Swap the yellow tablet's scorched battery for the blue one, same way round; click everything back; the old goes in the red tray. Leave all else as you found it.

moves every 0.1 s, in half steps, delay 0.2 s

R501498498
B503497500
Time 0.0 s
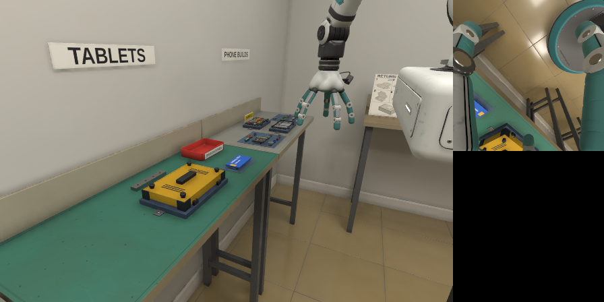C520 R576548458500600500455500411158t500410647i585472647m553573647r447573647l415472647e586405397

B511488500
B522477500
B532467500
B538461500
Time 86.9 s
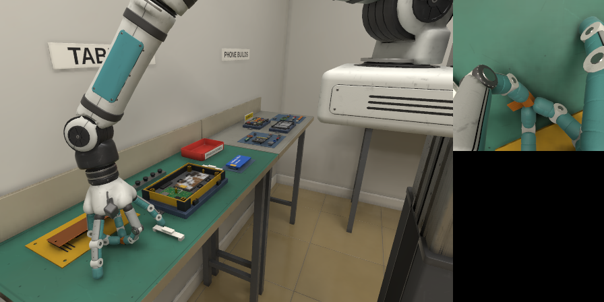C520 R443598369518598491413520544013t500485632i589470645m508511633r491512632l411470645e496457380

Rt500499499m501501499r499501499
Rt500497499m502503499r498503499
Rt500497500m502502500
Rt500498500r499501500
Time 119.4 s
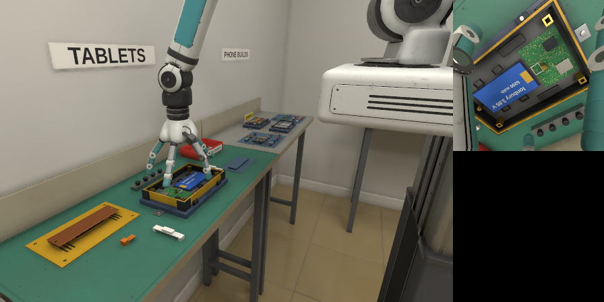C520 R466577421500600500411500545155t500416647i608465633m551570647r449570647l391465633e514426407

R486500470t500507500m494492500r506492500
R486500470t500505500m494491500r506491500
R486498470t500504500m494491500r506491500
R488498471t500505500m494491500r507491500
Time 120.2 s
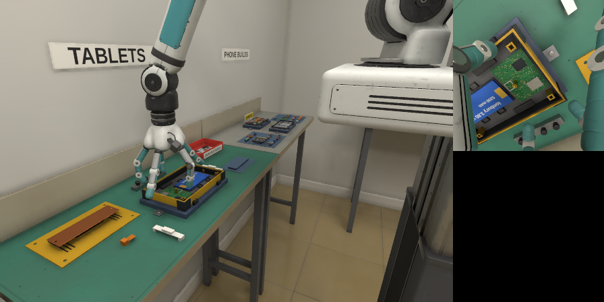C520 R459578407500600500411500545105t500435647i608465633m535548647r466548647l391465633e511427399

R486498470t500508500m493491500r507490500
R485498471t500508500m493490497r507490497
R486500470t500508500m493490493r507490493
R489500470t500509500m494491491r506491490
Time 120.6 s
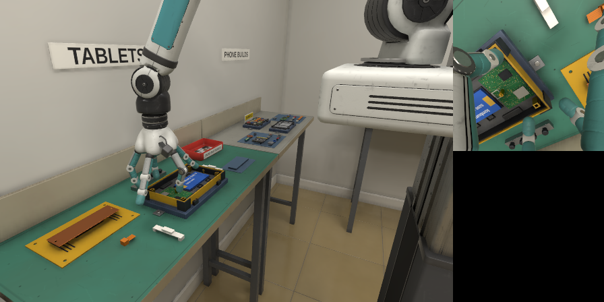C520 R456578401500600500411500545083t500444647i608465633m527538646r473537646l391465633e509428395

R488498471t500510499m494492489r506491489
R486498470t500511494m494492492r506492492
R486498470t500511491m494492496r506492496
R486498470t500511489m494491499r506492499
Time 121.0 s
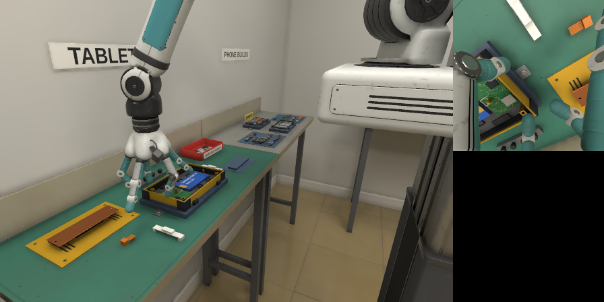C520 R452578394500600500411500545053t500459643i608465633m518525633r482525633l391465632e508430391

R486498470t500510491m494491499r506491499
R488500471t500510495m497495500r503496500
R486500470t500508498m497496500r503496500
R488498471t500506500m498497500
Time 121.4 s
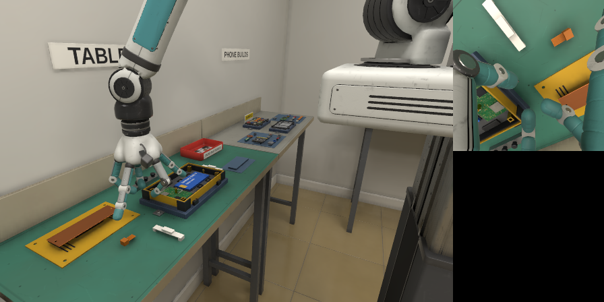C520 R449578388500600500411500545031t500470633i608465633m512517633r488517633l391465632e507431387

R486498470t500505500
R486500470t500506500
R488502471t500506500
R488504471t500501499m499499499r501499499l497499497
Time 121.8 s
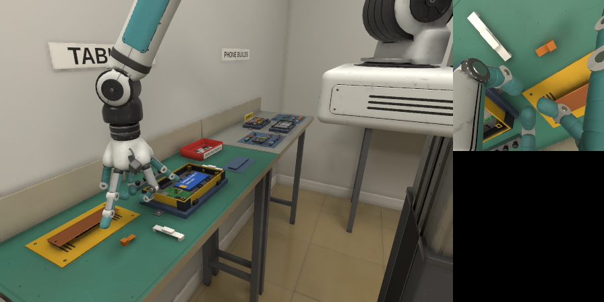C520 R445579380500600500411500545022t500479633i608465633m511514633r489515633l391465632e506433384

R488506471t500502498i503499497m498497498r502497498l498499498
R488508471t500502500i504499496m500501500r500499500l496498496
R491516474i506498494m500501500r500501500
R491522479r499501501
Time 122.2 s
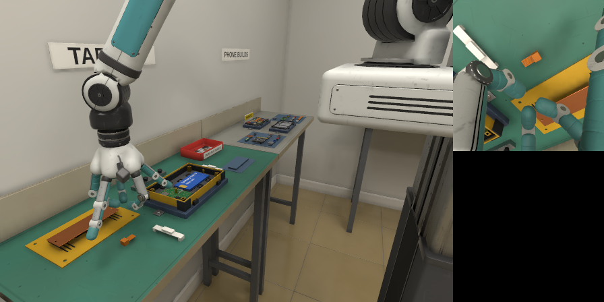C520 R442580375500600500411500545017t500482632i608465633m509513632r491513632l391464632e504437380

R495528488i504499496
R500528494i504499496
R503518500
Ri504498496
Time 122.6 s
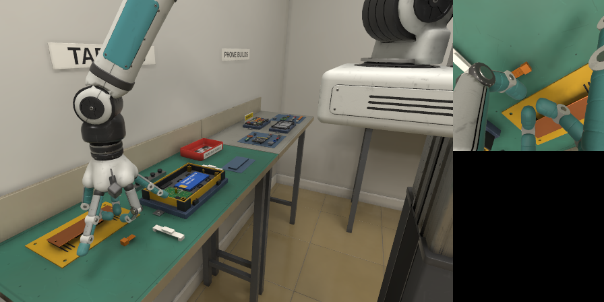C520 R441586372501600500411500545018t500483633i609465632m510514632r490514633l388463630e502442378

hold
hold
R508502494503504500500
R513510488507508498500
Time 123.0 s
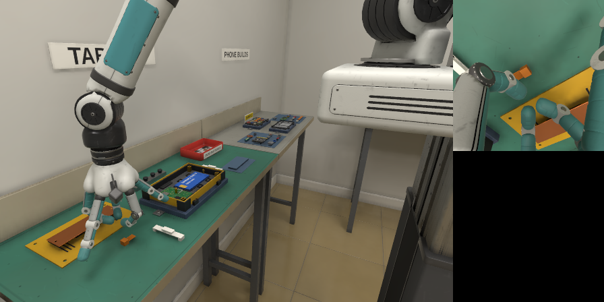C520 R441587372500600500411500545018t500483633i611464631m510514632r490514633l388463630e501443378

R516526487508508497500
R513538490505508497500
R508536497
R503528500501502498500
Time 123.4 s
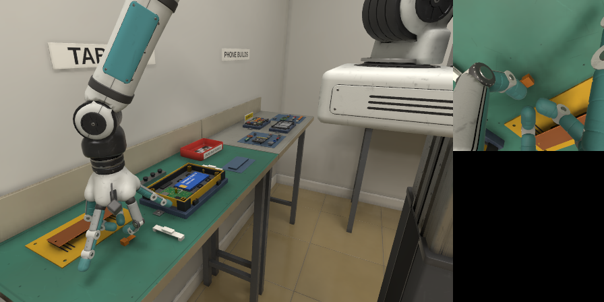C520 R443593369503600505414500550018t500483633i611463630m510514632r490514633l388463630e500447375

R502518501
R503514500t500502500i501500499m499499501r501499500l499500499
R503508500t500505500m498496501r503496500
Rt500505500m497496500
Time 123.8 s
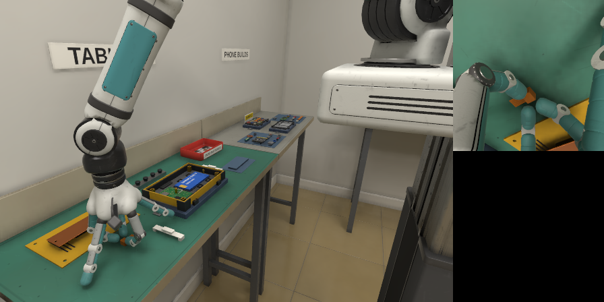C520 R443598369504600505414500551018t500483633i611464631m510514632r490514633l389463630e499451374

R502500501t500503500m497495500r503496500
Rt500504496i501500499m497496496r503497496l499500499
Rt500509491i498501502m495493492r505493492l502501501
Rt500513488i495502504m493490489r507490490l504502504
Rt500512490i493503506m493490491r506491492l506502505
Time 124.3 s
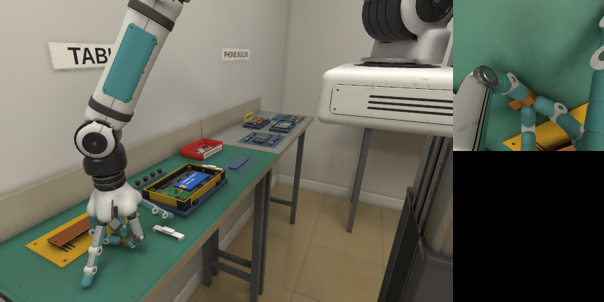C520 R443599369504600505414501551011t500486632i611464631m508511633r492511632l391465633e498452374

R504498501502500501500l505501504
Ri494502505
Rl503501502
R503498503
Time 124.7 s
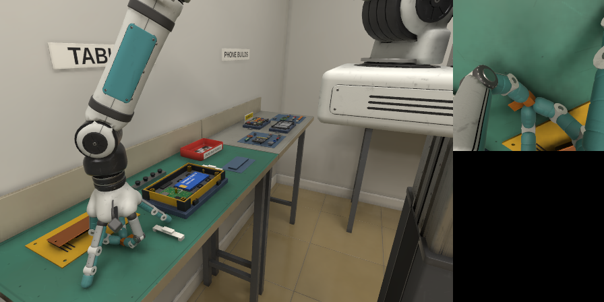C520 R443598369503600505414500551011t500487632i609465633m508511632r492511632l397467638e499451374

R503488503
R503472503i494502505l503501502
R502446501i494502505m494490491l504501503
R503428505i494502504
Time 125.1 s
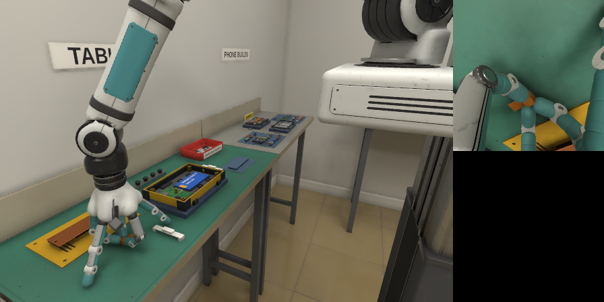C520 R443596369503600505414500551011t500487632i605466636m508511632r492511632l400467640e499449375

R512432523
R522450545501498498500i497501502l498500499
R531470569i495501503
R536486584500496500500
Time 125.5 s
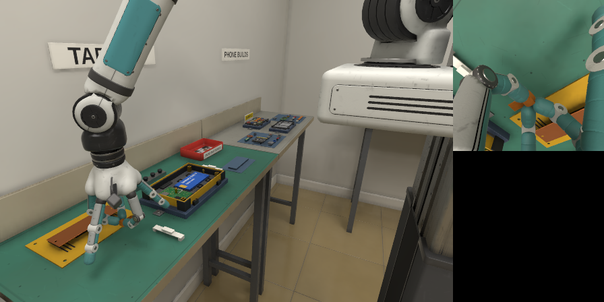C520 R445583374503600506414500551011t500487632i599468640m508511632r492511632l403468642e504438378

R541496590
R543498592501496498500
R543498592i498501501
R541498593503496500500
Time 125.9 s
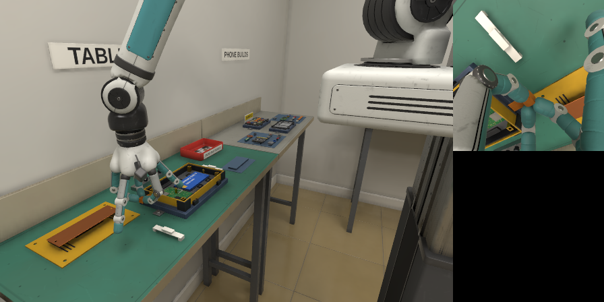C520 R452582390503600505413500549011t500487632i595469643m508511632r492511632l401468641e506433388

R540498592
R539500586501498498500i498501501
R534506571501498498500
R524512552
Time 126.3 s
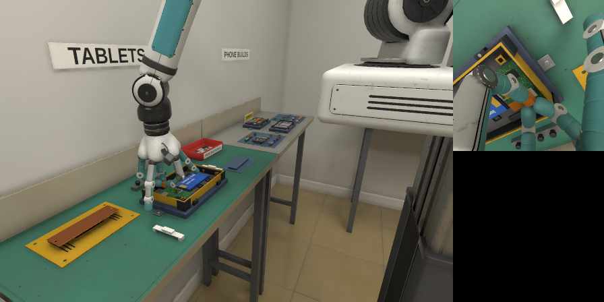C520 R462582412503600506411500547011t500487632i593470644m508511632r492511632l401468641e509430399

R513518527
R506522508
R503514500
hold
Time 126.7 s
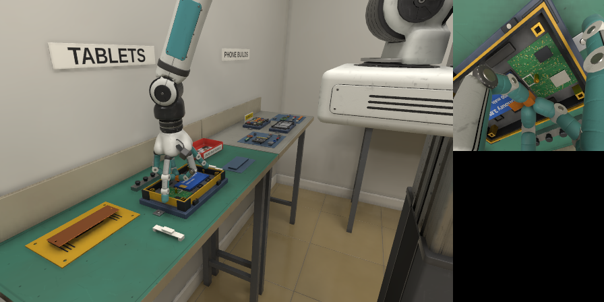C520 R465585419504600507411500546011t500487632i592470644m508511632r492511632l401468641e508432404

hold
hold
R502506501t500518484m490484484r509486487l498499499
R502512501t500524476m487480477r512481480
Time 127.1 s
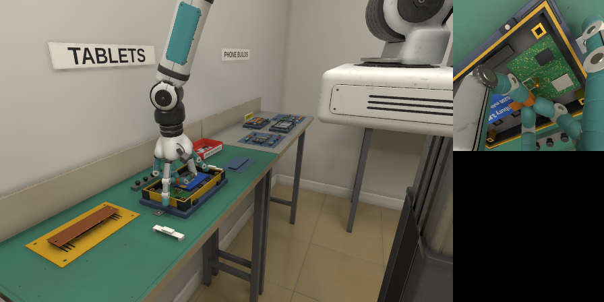C520 R465586419504600507411500546011t500487632i592470644m508511632r492511632l401468641e508433404

R502516501i499500500m487479476r513481479l499499499
R502516501t500524475r513480479l501500500
R503512500i498501500m486478476l502500501
R503510500i498501501l503501502
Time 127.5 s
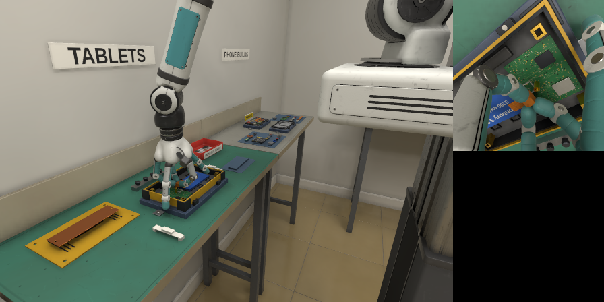C520 R465590419504600507411500546011t500487632i591470644m508512632r492511632l400468640e507436404

R503508500l504502503
R502508501
R502506501l501500501
R502508501
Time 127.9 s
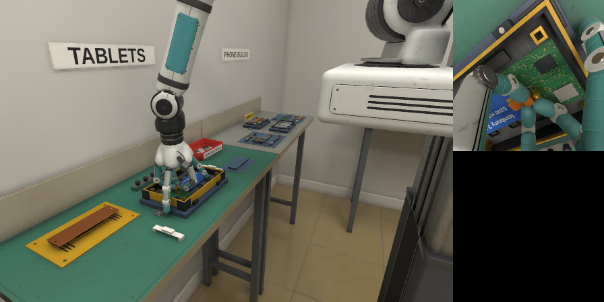C520 R465592419504600507411500546011t500487632i589471645m508511633r492511632l404469642e506438404

R503512500l498499499
R503514500l498500498
R503518500
R502520501m486479477r514480478
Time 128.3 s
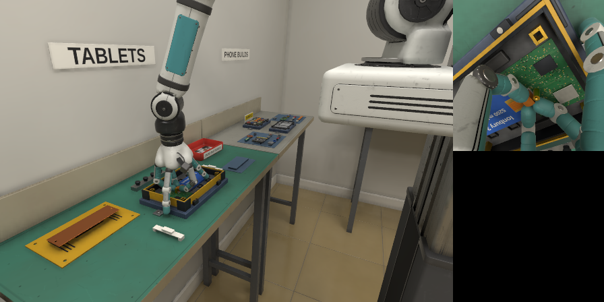C520 R465593419504600507411500546011t500487632i589471645m508512632r492511632l402468641e505438404

hold
hold
hold
R502506501
R503496500t500520482m489484484r512484484l497499498
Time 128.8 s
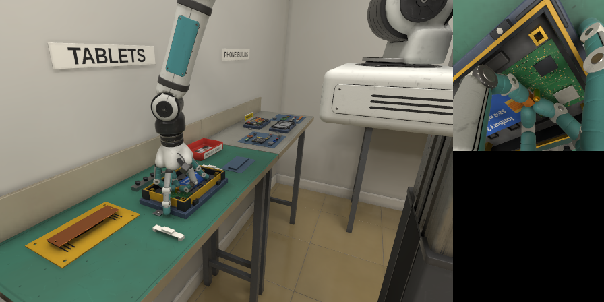C520 R465593419504600508411500546011t500487632i589471645m508511632r492511632l403468642e505439404

R503494500t500507494m496494495r504494495l499500499
Rt500499500m500500499r500500499
hold
Rt500499500m501501500r499501500l499500499
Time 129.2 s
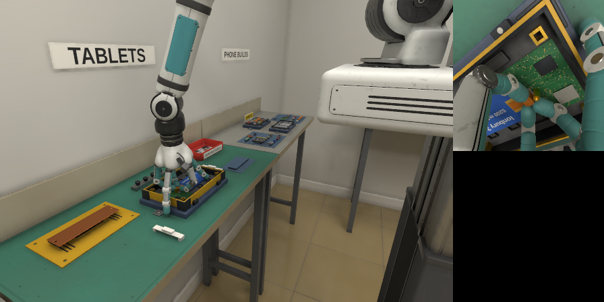C520 R465592419504600507411500546012t500486632i589471645m508512633r492511632l404468642e505438404

Rt500499499
Rt500497499i503499499m502502499r499501499l497499498
R502498501
Rt500499500i502499499r499501499
Rl495499497
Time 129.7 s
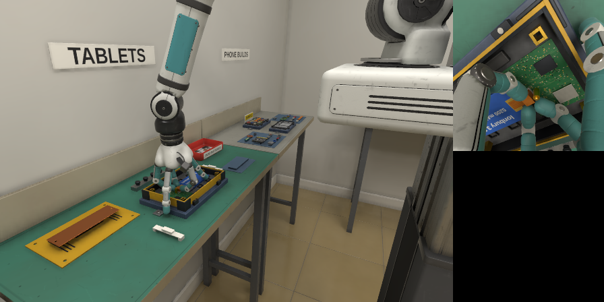C520 R465592419504600507411500546017t500483632i591471645m509513632r490513632l405468643e506438404

R502496501l494499496
R503484500l494499496
R503470500t500498500i508498495m501501500r499502500l493498495
R503456497i513496492m501501501r499502501l491498493
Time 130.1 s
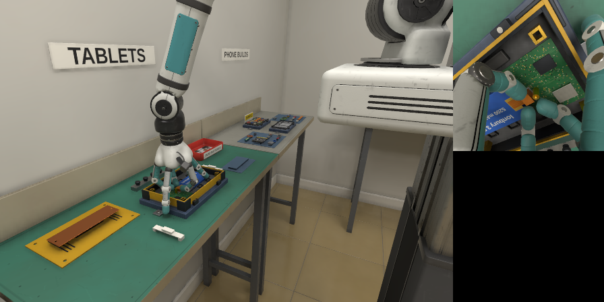C520 R465591419504600507411500546019t500483632i592470644m510515632r490514632l402467641e506437404

R505452491500502500500t500498501i514495491m501501501r499502501l494499495
R503460484499510502500i512496491l496499497
R504476477499518502500i509497493l490497491
R504486474499526502500t500499500i504499496l490497491
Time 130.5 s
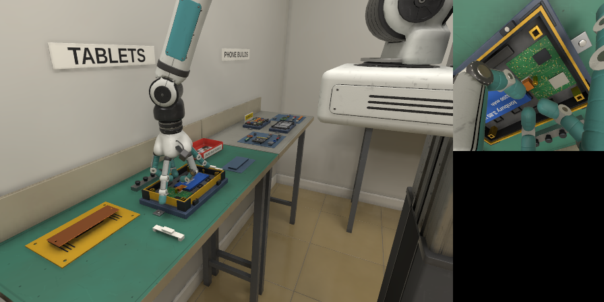C520 R465582417503600507413500549022t500481632i607465634m511516633r489516632l397467638e510430402

R502490473497534500500l493498494
R503494471497538500500i504499496l497499498
R505496470499538502500i506498494l496499496
R505498470499538502500
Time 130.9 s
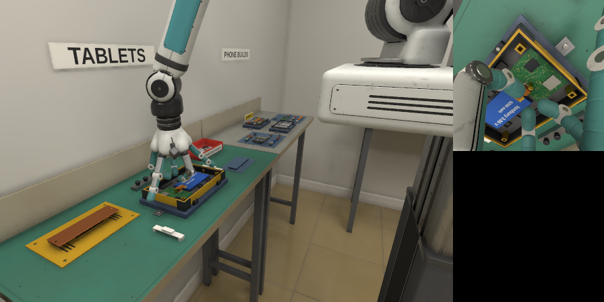C520 R465580410504600505429500570023t500480633i608465634m511516633r489516632l390464631e510428399

R505498470499538502500i504499496l498499498
R503498471499538502500i504499496
R502498470499538502500
R503498469499538502500i504499496
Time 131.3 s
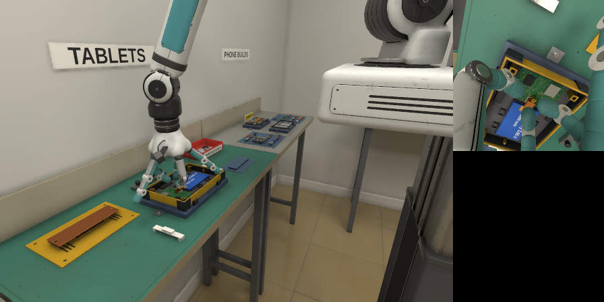C520 R465580403504600503452500588023t500480633i609465632m511516633r489516632l387463629e510427396

R505498470497538503500
R503498471497538503500
R503498471500538503500
R505498470500538503500
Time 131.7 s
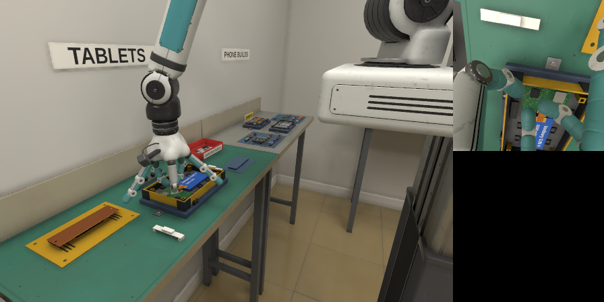C520 R465580396503600501479500598023t500480633i610465632m511516633r489516632l387463629e510427393

R505498470499538502500
R505498470499536502500
R503500471500536503500
R503500469500538503500
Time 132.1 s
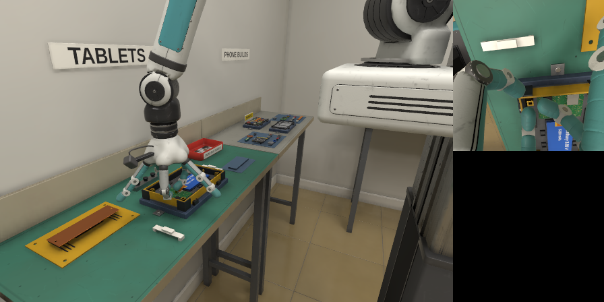C520 R466580390502600500506500600023t500480633i610465632m511516633r489516632l387463629e510426389

R503500469499538502500
R505502470499538502500
R503506471500536503500
R505508473500528503500
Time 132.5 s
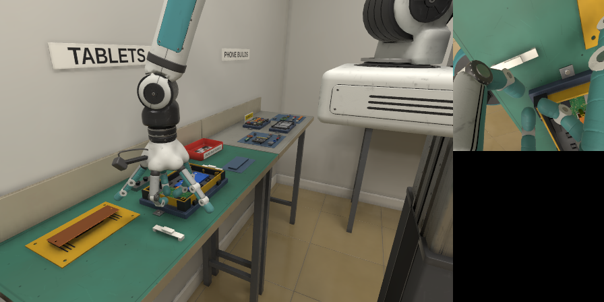C520 R466581383501600500535500594023t500480633i610465632m511516633r489516632l387463629e510426385

R504512474500518500500
R504518483500510500500
R503522490
R503514497
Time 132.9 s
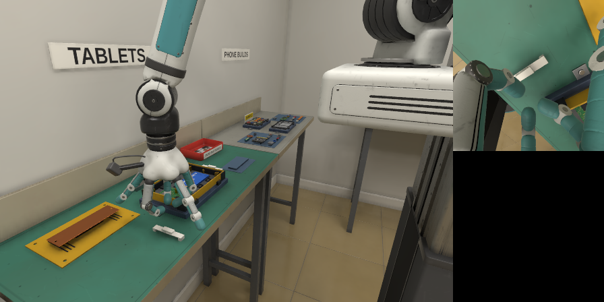C520 R466584378500600500546500589023t500480633i610465632m511516633r489516632l387463629e509429381

hold
hold
hold
R503508500
R503518500
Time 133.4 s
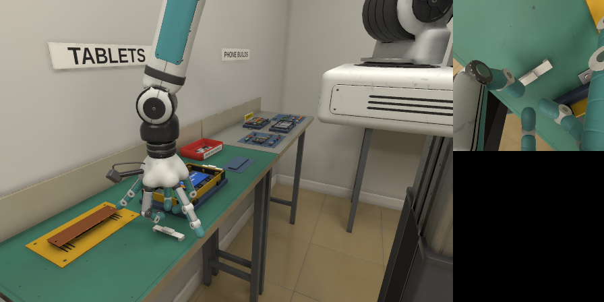C520 R466586378500600500546500589023t500480633i610465632m511516633r489516632l387463629e508430381

R503530500
R502536501
R502534501
R502526501
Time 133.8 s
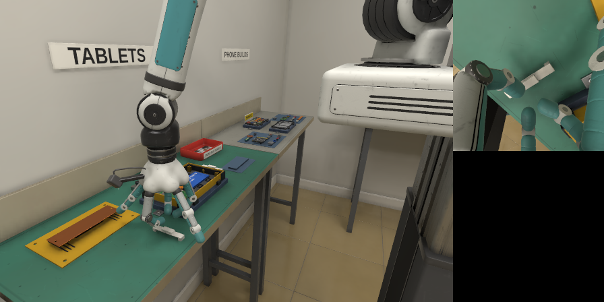C520 R466592378500600500546500589023t500480633i610465632m511516633r489516632l387463629e505435381

R504518501
R503510500t500502500i503499497m499498500r501499500
R503506500t500505500m497496500r503496500
R502504501m497496500
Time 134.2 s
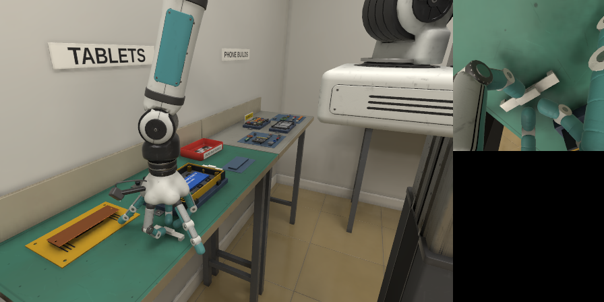C520 R466596378500600500546500589023t500480633i610465632m511516633r489516632l387463629e503439381

Rt500505500m497496500r503496500
Rt500505500m497496500r503496500
Rt500500499m498498500r503496500
Rt500501498m499498498r501498498l501500501
